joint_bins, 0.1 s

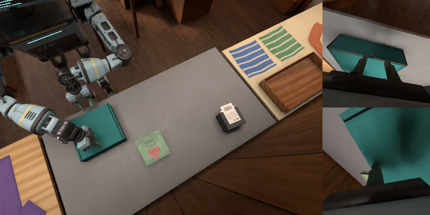R joints 122 6 -108 49 100 -49 -43, 733 -21 92, 40 29 -87, -92 12 -38, 0. L joints 100 15 -77 109 46 -101 84, 509 7 96, 47 -1 -88, 0 100 -1, 49. Torso joints 373. Base. Camera 971 198 956, -28 19 -94, 49 87 2

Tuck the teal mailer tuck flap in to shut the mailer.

130 130 129 132 127 127 130 4 128 128 130 127 131 128 127 113 128 128 128 128
